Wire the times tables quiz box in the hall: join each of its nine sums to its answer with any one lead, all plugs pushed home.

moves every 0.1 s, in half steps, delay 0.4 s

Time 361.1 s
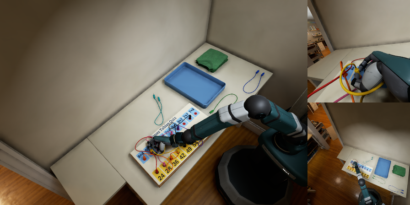C552 R475754362439558447433497574002t520534607i519557608m507545563e591666368

R500502500t499508496i501495495m500501503
R500498500t498497499i499507499m500497507
R500496500t497492500i498512499m500497508
R498490500t497491501i498513501m499499509
R498480498t499492502i499507501m499501506
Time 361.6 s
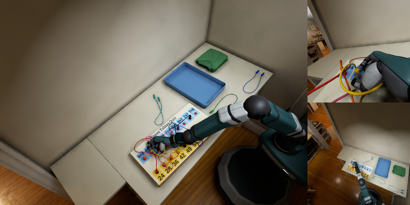C552 R475755362439559447433497574002t520534607i519557608m507545563e591666368

R498464498t500497500
R500448500500500500500i500499500m500500501
R500440502504498496500
R498436504510496492500
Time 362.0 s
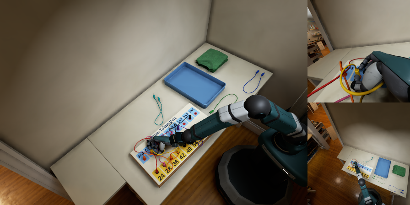C552 R475754362439559447433498574012t517528607i517567607m507542572e591665368

R498438506513494489500
R498442508513494487500
R500456508510494490500
R500474506508496494500
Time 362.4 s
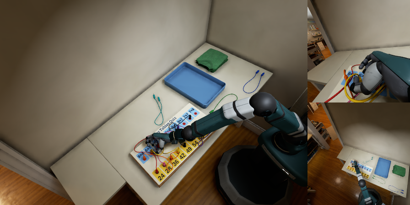C552 R475744362440560447433497574016t517525607i517569608m506543575e596660368

R500488502
hold
hold
hold
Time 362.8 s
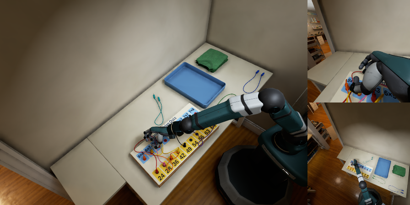C552 R475732363447569450429497571016t517525607i517569608m506543575e601656368

R500484504504498498500t500502499i500498499m500500499
R500466510510494498500t500505498i501495498m500500498
R503456528526488497500t500502499i500498499m500500499
R504460550540482494500t501505499i501495499m500500498
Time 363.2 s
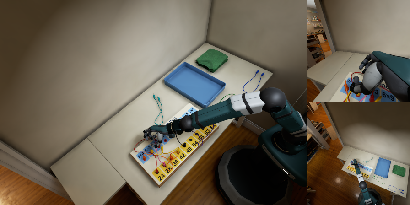C552 R475731364448570451429496570016t517525607i517569608m506543575e602655368

R506474576547480490500t500500501i500499501m500500501
R509494595547482490500t500503499i500496499m500500499
R511512607543486490500t500498501i500502501m500500502
R511522613541488490500i500502501
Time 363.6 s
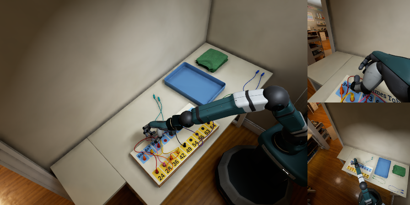C552 R476724368453578458424488564011t517528605i518566607m506543573e604654369

R510528617539490488500
R512530617535490488500
R512536619535490488500
R512536619533490488500
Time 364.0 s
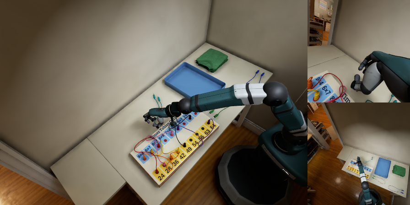C552 R478724390464591482415476547009t518530606i518564607m506543573e605653374

R512540619533490486500
R512542619533488486500
R512544615533488484500
R513548613533486484500
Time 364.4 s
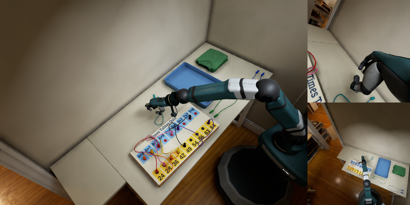C552 R481731416473596504409473533011t518528606i518566608m506543574e602657382

R513552607535482482500
R511556599535478480500
R510558583535474478500
R507556562533472478500
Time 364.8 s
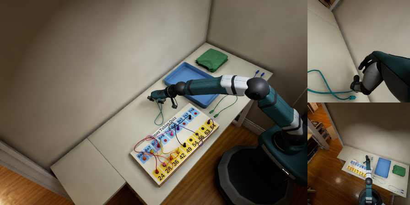C552 R484741441484595526404479519012t518528606i518566608m506543574e597664391

R506548538525478483500
R503536520514488491500
R502518508506494496500
R502506502
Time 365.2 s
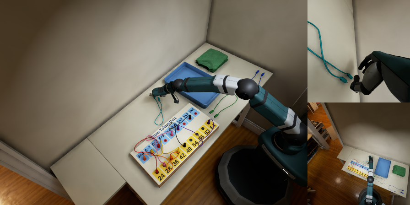C552 R487753462493588547400493497012t518528606i518566608m506543574e592675400

hold
hold
R500514500508496502500
R500528500514490503500
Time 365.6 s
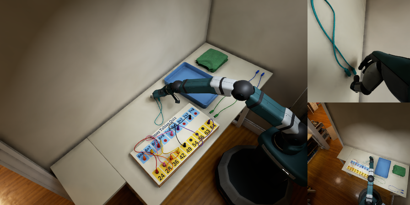C552 R487759466494583555401500488012t518528606i518566608m506543574e590680403

R500540500514490503500
R500546500512492503500t500505500i500495500
R500538498
R500522500i500495500
